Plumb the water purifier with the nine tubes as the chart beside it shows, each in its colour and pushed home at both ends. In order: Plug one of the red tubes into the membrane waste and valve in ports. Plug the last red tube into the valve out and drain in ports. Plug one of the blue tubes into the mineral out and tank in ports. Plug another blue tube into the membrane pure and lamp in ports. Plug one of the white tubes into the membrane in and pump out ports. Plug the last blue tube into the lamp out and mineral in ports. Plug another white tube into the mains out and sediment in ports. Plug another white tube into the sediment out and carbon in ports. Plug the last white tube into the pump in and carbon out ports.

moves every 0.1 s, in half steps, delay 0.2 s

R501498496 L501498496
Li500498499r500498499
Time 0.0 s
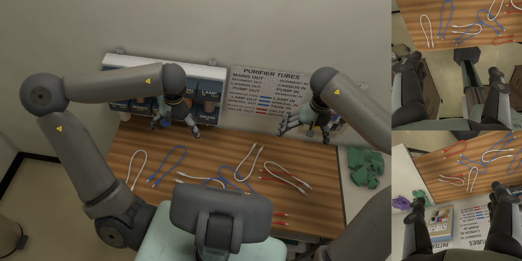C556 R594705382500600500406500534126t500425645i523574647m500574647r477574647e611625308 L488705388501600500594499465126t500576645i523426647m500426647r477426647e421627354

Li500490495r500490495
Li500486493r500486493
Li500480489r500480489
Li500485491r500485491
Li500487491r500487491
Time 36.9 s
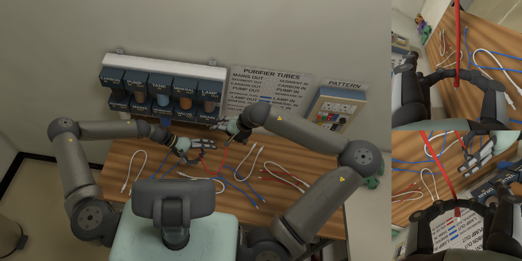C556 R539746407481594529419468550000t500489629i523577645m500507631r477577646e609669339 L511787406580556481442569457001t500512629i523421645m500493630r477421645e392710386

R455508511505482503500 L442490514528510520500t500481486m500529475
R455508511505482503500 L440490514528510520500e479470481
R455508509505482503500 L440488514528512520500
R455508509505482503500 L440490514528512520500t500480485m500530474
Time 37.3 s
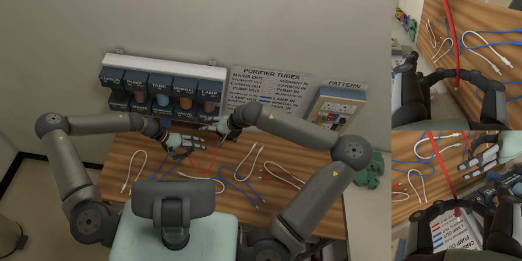C556 R529749410474592529414464537000t500489629i523577645m500507631r477577646e606671344 L497785410569571488428566477001t500512628i523421645m500493630r477421645e388699382

R455506509505484505500e476502526 L441490516528512520500e481484482
R455508509505484505500 L442492523528512520500e486492487
R455508509505482503500 L446492536526510520500
R457508509505482503500 L463496560523508517500
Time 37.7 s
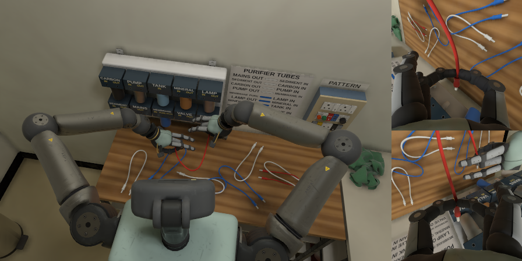C556 R518751413468590528411461524000t500489629i523577645m500507631r477577646e601672349 L484783414557582500418557497001t500511628i523421645m500493630r477421645e382694377

R459508510505484503500 L479500579518506514500
R469506510504488503500 L495502571509504508500
R478504506502490502500 L504502550e532494521
L505500524t500482486m500529476
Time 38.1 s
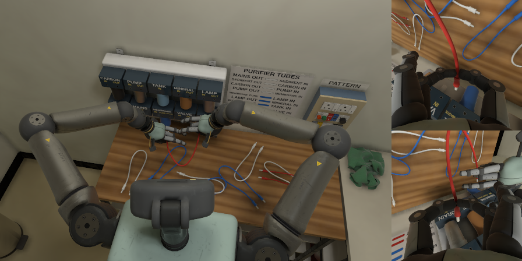C556 R508753415463589527410459511000t500489629i523577645m500507631r477577646e596674354 L474783427547588511412546511001t500511628i523421645m500493630r477421645e384691378

R497498495 L503496505t500485490i500502500m500525482r500502500
Lt500488492i500503501m500520486r500503501
Lt500490494i500503501m500516490r500503501
hold
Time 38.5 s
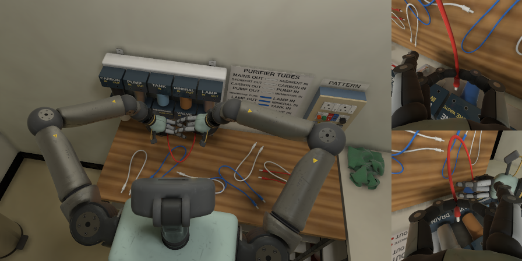C556 R505754417461588526410458507000t500489629i523577645m500507631r477577646e594674356 L475783434546588511411544512001t500512629i523422645m500493630r477422645e388690380

hold
Li500499500r500499500
hold
R503498495 L503498496
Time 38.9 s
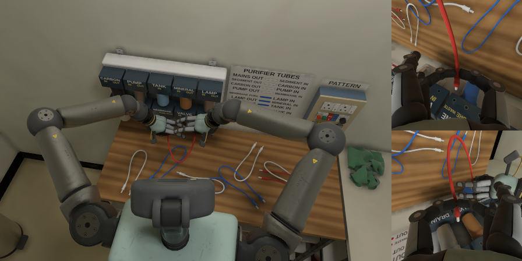C556 R505754417461588526410458507000t500489629i523577645m500507631r477577646e594675356 L475783434546588511411545512001t500512629i523424646m500493630r477424646e388690380

hold
L502498498
R502498498 L502498498i500499499r500499499
hold
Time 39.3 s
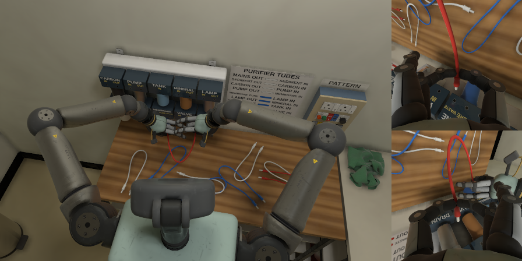C556 R505754416461588526410458507000t500489629i523577645m500507631r477577646e595675355 L475783434546588511411545512001t500512629i523423646m500493630r477423646e388690380

L502498502502500500500
L501494523504504501500
L504492542504506501500
L503494533
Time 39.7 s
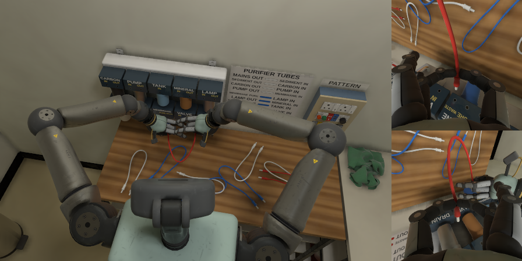C556 R505754416461588526410458507000t500489629i523577645m500507631r477577646e595675355 L475783435546588512411544513001t500512629i523422645m500493630r477422645e388690380

L501496513502502500500
hold
hold
L499498496
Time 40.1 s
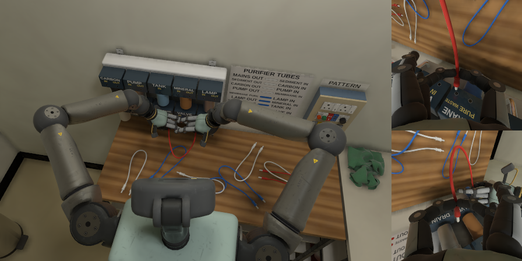C556 R506754417461588526410458507000t500489629i523577645m500507631r477577646e595675355 L475782441546588512412544516001t500512629i523422645m500493630r477422645e391690382

hold
hold
L498494502
L495490503
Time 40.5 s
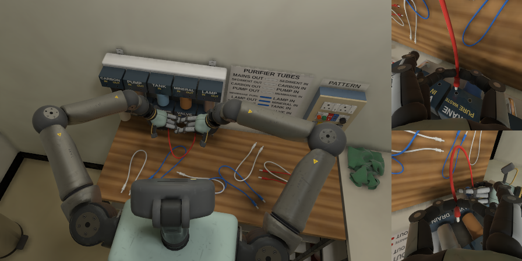C556 R505754416461588526410458507000t500489629i523577645m500507631r477577646e595675355 L475782441546588512412544516001t500512629i523422645m500493630r477422645e391690382

L497492505
L500498508
L504502509
L506500509
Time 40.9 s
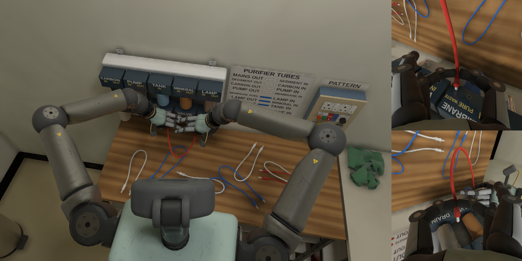C556 R505754416461588526410458507000t500489629i523577645m500507631r477577646e595675355 L474781442546588512412544516001t500512629i523422645m500493630r477422645e391690382

L502494509504506503500
L498488508505510503500
L498486510504508501500
L501488513t500488492m500520487
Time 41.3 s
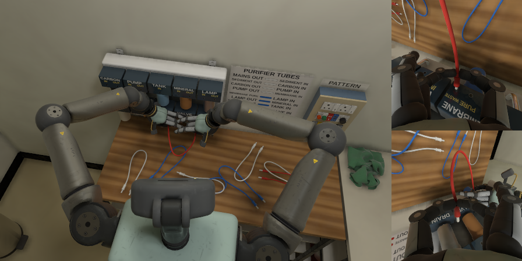C556 R505754416461588526410458507000t500489629i523577645m500507631r477577646e595675355 L475781445545588512412543519001t500512629i523422645m500493630r477422645e393690383

L505492515t500486491m500522484
L507494518t500484489m500525481
Lt500482487m500527478
Lt500481486m500529475
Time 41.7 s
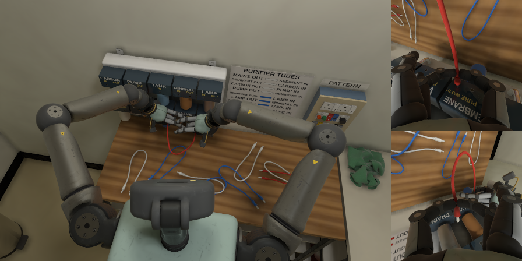C556 R505753416461588526410458507000t500489629i523577645m500507631r477577646e595675355 L475780446545588511412542522001t500512629i523422645m500493630r477422645e394689384

Lt500480485m500530474
hold
hold
L505498513
L508502518
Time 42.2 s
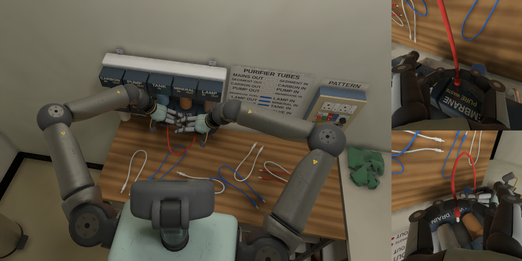C556 R505754416461588526410458507000t500489629i523577645m500507631r477577646e595675356 L475780446545588511412542521001t500512628i523422645m500493630r477422645e395689384

L510500522
L509496526
L506488528
L504486527
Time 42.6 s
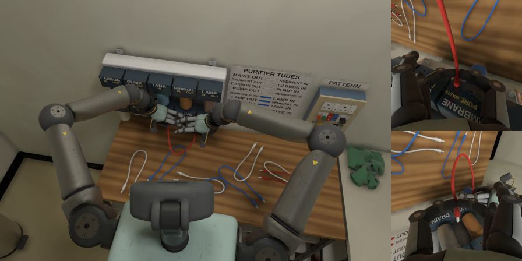C556 R505753416461588526410458507000t500489629i523577645m500507631r477577646e595675356 L475781447545589511412542521001t500511628i523422645m500493630r477422645e396690385

L502484527
L502482529
L502482529
L503484525
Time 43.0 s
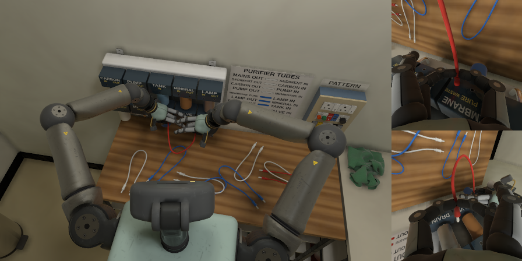C556 R505753416461588526410458507000t500489629i523577645m500507631r477577646e595675356 L475780448545589510412542521001t500512628i523422645m500493630r477422645e397690385

L502490509e500492498
L502494492e491488492
L500496490e495494495
hold
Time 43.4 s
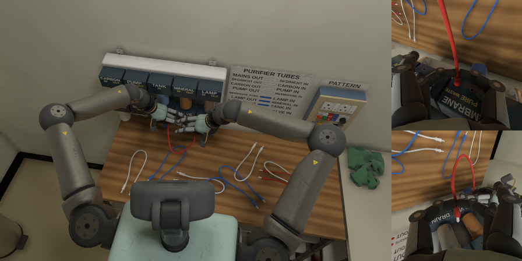C556 R505754416461588526410458507000t500489629i523577645m500507631r477577646e595675356 L475780448545588512412542521001t500512628i523422645m500493630r477422645e396690385

L502494492
hold
hold
hold
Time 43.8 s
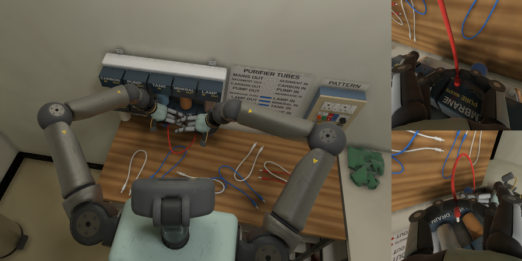C556 R505754417461588526410458507000t500489629i523577645m500507631r477577646e595675355 L475780448545588512412542522001t500512628i523422645m500493630r477422645e395689384

L501498496
hold
hold
hold
L500498498
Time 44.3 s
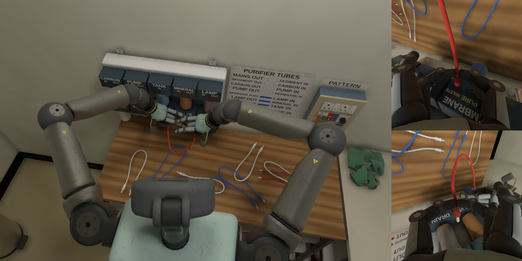C556 R505754416461588526410458507000t500489629i523577645m500507631r477577646e595675355 L475780448545588512412542522001t500512628i523422645m500493630r477422645e395689384

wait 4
Lt500483487i500497499m500527478r500497499
Lt500491494i500488493m500514490r500488493
Lt500501499i500486492m500498498r500486492
Lt500504500i500486492m500492500r500486492
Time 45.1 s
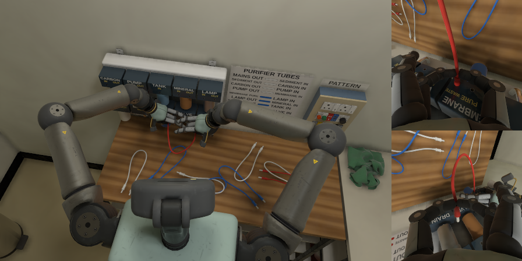C556 R505754416461588526410458507000t500489629i523577645m500507631r477577646e595675355 L475780448545588512412542522001t500512628i523421645m500493630r477421645e395689384

Lt500505501i500488491m500492501r500488491
Lt500504501i500489492m500493501r500489492
Li500495496m500498501r500495496
L501498496t500501500
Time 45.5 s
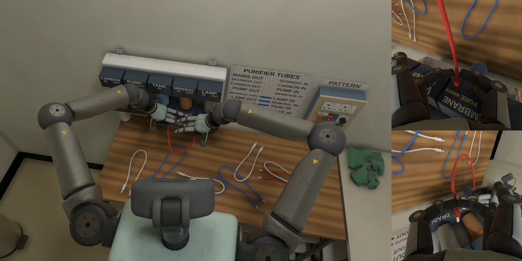C556 R505754416461588526410458507000t500489629i523577645m500507631r477577646e595675355 L475780448545588512412542522010t500515628i523403635m500487630r477403635e395689384

L496488491t500502500i500496497m500499500r500496497
L487472483e480502490
L478456479e471500484
L468444475
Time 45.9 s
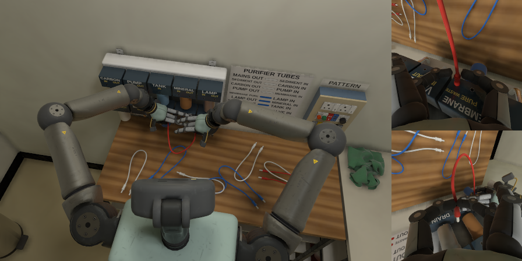C556 R505754416461588526410458507000t500489629i523577645m500507631r477577646e595675355 L474779447545588512412542522015t500517629i523399630m500485631r477399630e394688384

R491504484 L467438473
R479518465 L467440471i500498498r500498498
R462532449500502500500 L465446464498500498500
R448542438498504502500 L460456455497500493500
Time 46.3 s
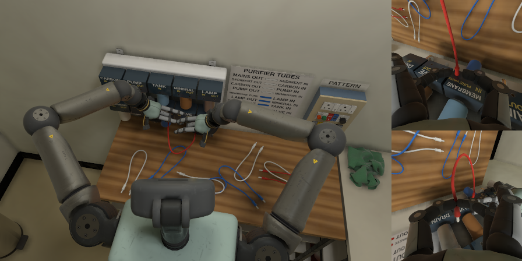C556 R505754415461588526410458507000t500489629i523577645m500507631r477577646e595675356 L468768442546588512412543522017t500518629i523399631m500483631r477399631e386686378

R437554438498504502500t500512493i500501500m500481487r500501500e462520533 L458468448494498489500
R433562451498504502500e449524538 L457478444493498486500
R437564489498506502500t500513491m500478484e442536543 L457486440493500486500e446522446
R448562532498506502500i500499500m500479485r500499500e440544543 L459490440491500484500
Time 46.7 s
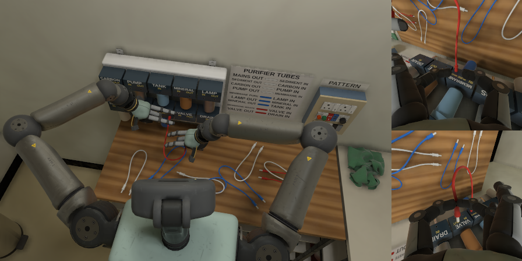C556 R494764404461588526410457509000t500489629i523577645m500507631r477577645e589678360 L460759433550586511414547520017t500518629i523399631m500483631r477399631e374686368

R462556566498504502500t500511493m500483488e449546536 L462488439491500484500
R476548583498502502500t500513491m500480485e455544529 L462490439491498484500
R491534592500502502500t500515490m500477482e461538522 L462490439493498484500
R502522598t500516488m500474479e464530517 L460490438493500484500
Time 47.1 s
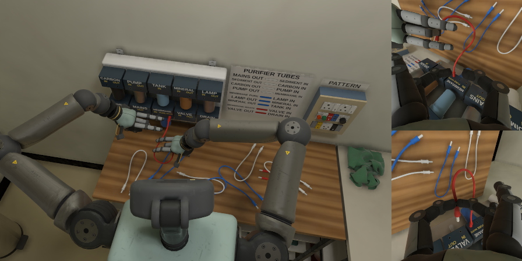C556 R481778409461588526411457514000t500489629i523577645m500507632r477577646e576687369 L450756420560580506421559517017t500519629i523399631m500483631r477399631e362693354

R507514583t500518486i500501500m500472476e471524512 L466492446493500486500
R510506561t500517487i500500501m500473477e476516509 L478492461494500491500
R509500535t500518486i500500501m500472476 L488494477497500495500
R507498514t500515490i500497501m500476482r500498501 L496498489498500498500
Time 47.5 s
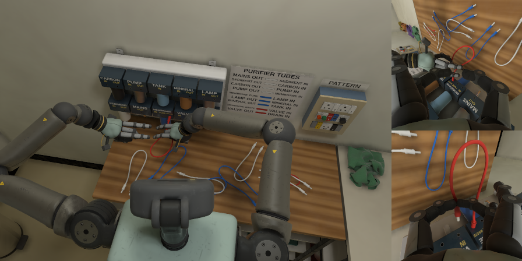C556 R480784429461588525411456515000t500490629i523577645m500507631r477577645e569693373 L442754407569572503428569513017t500519629i523399631m500483631r477399631e353704339

Rt500511493i500498500m500481487r500497501
R500498498t500510493i500500499m500482488r500498501
Ri500501499r500501500
Rr500502499
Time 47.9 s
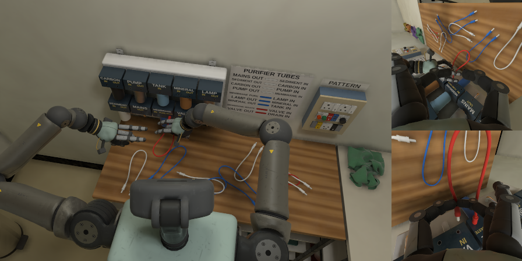C556 R481784434461588526411456515000t500490629i523575646m500507632r477576646e567694374 L440754404572570502430571511017t500519629i523399631m500483631r477399631e351706335

R503498496
R509494508500502500500
R515486524500504502500
R514486523500504502500
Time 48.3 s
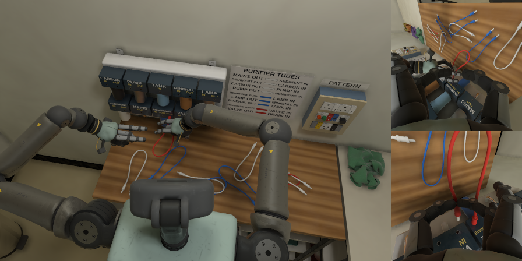C556 R481784434461588526411456515000t500489629i523576645m500507632r477576646e567694374 L440754404571570502430571511017t500519629i523399631m500483631r477399631e351706336

R508494510
hold
hold
R502496498
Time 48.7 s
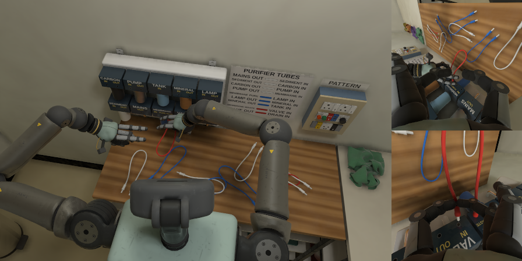C556 R483782439461588526412456517000t500489629i523576645m500507632r477577645e567694374 L440754405571570502430571511017t500519629i523399631m500483631r477399631e351706336

R508490502
R511486506
R509490508
R506498509
R504502511
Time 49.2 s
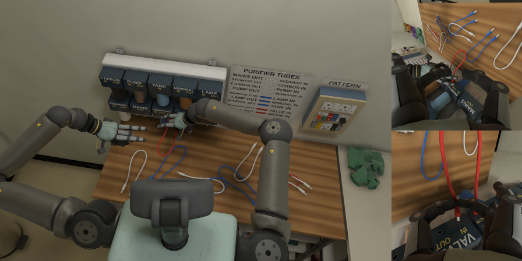C556 R484781440461588526412456517000t500489629i523576645m500507632r477577645e568694374 L440754404571570502430571511017t500519629i523399631m500483631r477399631e351706336

R502500511
R507492508502496498500t500512492i500501500m500481486r500501500
R510486502503492496500t500511493m500482488
R512480502505490497500t500513491i500501500m500480485
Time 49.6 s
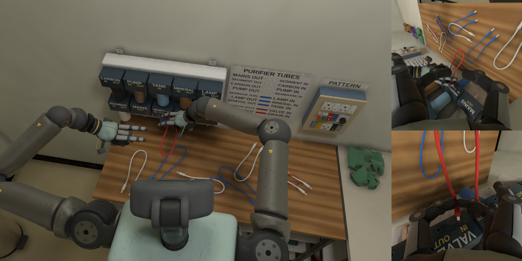C556 R485781442461588526412456517000t500489629i523576645m500507632r477577645e566694374 L440754404571570502430571511017t500519629i523399631m500483631r477399631e351706336

R509480504505490497500t500515490m500477482
R508482510504494499500t500517488m500474479 L502498498
R506484511t500519485m500471475
R505484513t500521484m500469472
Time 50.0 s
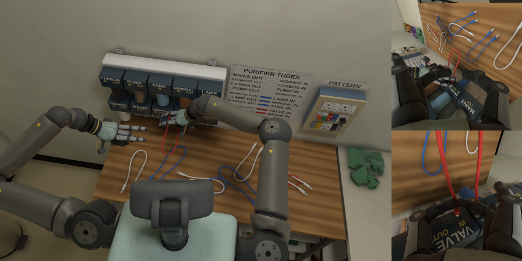C556 R486779443461589525410458510000t500489630i523578645m500507632r477578645e566692373 L440754404571570502430571511017t500519629i523399631m500483631r477399631e351706336

R507482516t500522482m500468469
hold
Rm500468469
hold
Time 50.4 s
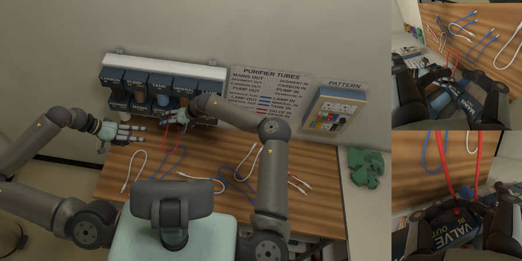C556 R486778443461589524410458509000t500489630i523578645m500507633r477578645e566692373 L440754404571570502430571511017t500519629i523399631m500483631r477399631e351706336

hold
R508484520
R511482525
R512482531
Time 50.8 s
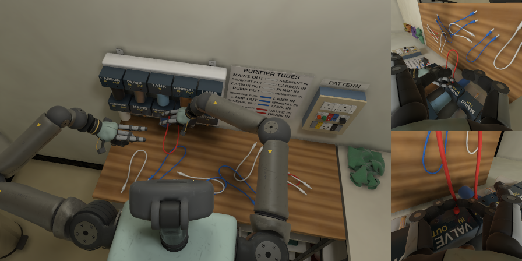C556 R486778443461589524410458509000t500489630i523578645m500507633r477578645e566692373 L440754404571570502430571511017t500519629i523399631m500483631r477399631e351706336

R513482535
R512484539
R512488541
R512490541
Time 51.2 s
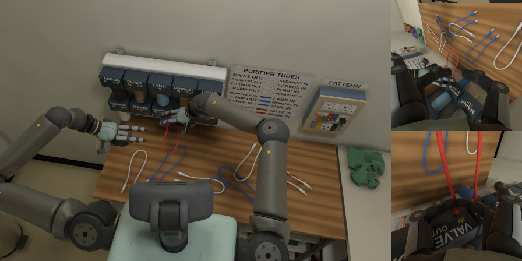C556 R486778443461589522410458509000t500489630i523578645m500506633r477578645e565693374 L440754404571570502430571512017t500519629i523399631m500483631r477399631e351706336

R511490537
hold
R511490535
R507490514e507486495
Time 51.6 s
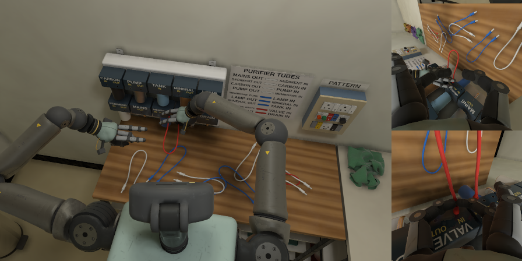C556 R486778445461589523410458509000t500489630i523578645m500506633r477578645e563693374 L440754404571570502430571512017t500519629i523399631m500483631r477399631e351706336

R506492493e516482493
R504492489
hold
hold
